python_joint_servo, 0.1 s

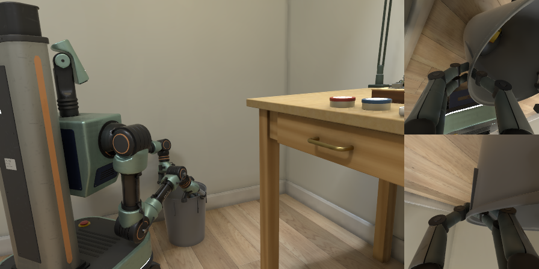R joints -3 -9 115 -15 -71 -93, 541 -239 251, 65 -14 -75, 7 99 -12, 0, tips 0 -7 144, 12 10 145, -12 4 146. L joints 59 -21 27 3 -96 100, 586 -22 251, -23 -18 -96, -13 -97 21, 0, tips 0 4 145, 12 -9 145, -12 -10 146. Torso joints 103. Camera -653 -830 855, 88 42 -21, 42 -91 -5
right.servo_j([-0.046, -0.151, 2.015, -0.263, -1.239, -1.617])
right.gripper.move(0.000)
right.move_thumb(0.000, -0.007, 0.144)
right.move_index(0.012, 0.010, 0.145)
right.move_middle(-0.012, 0.004, 0.146)
left.servo_j([1.029, -0.362, 0.463, 0.061, -1.681, 1.743])
left.gripper.move(0.000)
left.move_thumb(0.000, 0.004, 0.145)
left.move_index(0.012, -0.009, 0.145)
left.move_middle(-0.012, -0.010, 0.146)
torso.move(0.103)

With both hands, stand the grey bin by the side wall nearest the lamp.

right.servo_j([-0.039, -0.151, 2.020, -0.265, -1.249, -1.627])
right.move_thumb(0.000, 0.024, 0.121)
right.move_index(0.012, -0.008, 0.137)
right.move_middle(-0.012, -0.020, 0.133)
left.servo_j([1.037, -0.362, 0.462, 0.065, -1.688, 1.749])
left.move_thumb(0.000, -0.026, 0.124)
left.move_index(0.012, 0.014, 0.133)
left.move_middle(-0.012, 0.015, 0.133)
